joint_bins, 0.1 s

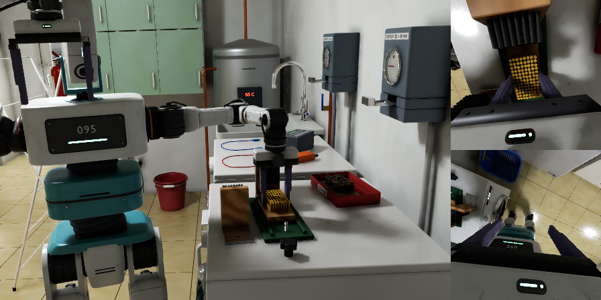R joints 157 14 -106 78 -26 106 -115, 302 -43 427, 0 0 -100, 0 -100 0, 128. L joints 97 124 -92 123 -91 96 -10, 195 531 54, 0 0 -100, 17 99 0, 61. Torso joints 395. Base. Camera 1284 65 533, -93 26 -26, 28 96 -3

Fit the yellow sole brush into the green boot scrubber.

128 128 128 128 128 128 128 255 127 131 127 129 127 127 126 102 128 128 128 128
